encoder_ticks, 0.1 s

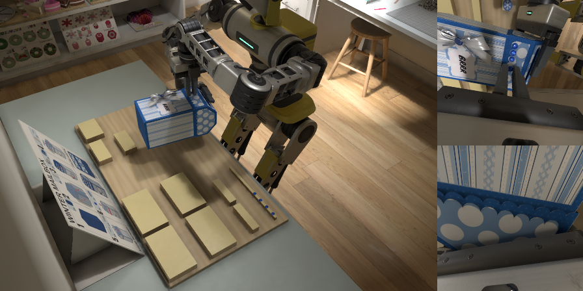R joints 26 50 -67 129 -47 9 -24, 295 32 140, 19 98 1, 38 -7 -92, 105. L joints 104 19 -83 110 -73 97 -7, 332 14 238, 0 1 -100, -98 18 0, 9. Torso joints 381. Base. Camera 854 924 1018, -41 -59 -70, -83 56 2
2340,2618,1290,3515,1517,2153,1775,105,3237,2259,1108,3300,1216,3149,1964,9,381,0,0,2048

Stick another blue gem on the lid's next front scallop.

2340,2618,1290,3515,1516,2153,1775,70,3232,2259,1104,3303,1209,3145,1966,7,381,0,0,2048
